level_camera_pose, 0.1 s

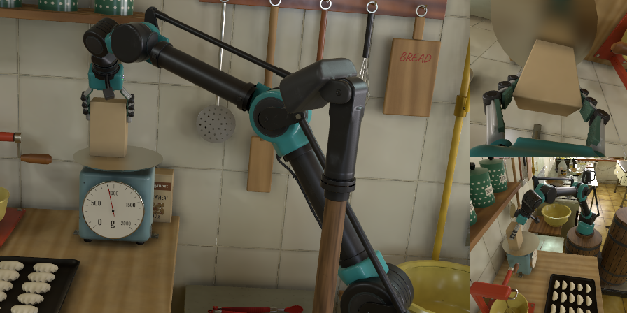R -307 420 1749, -1 88 48, -100 1 -4, 95. Camera 1603, 2 28 96, 100 -7 0
R423605687499588548400501496095

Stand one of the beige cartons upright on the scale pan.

R423605687498588548400500496116
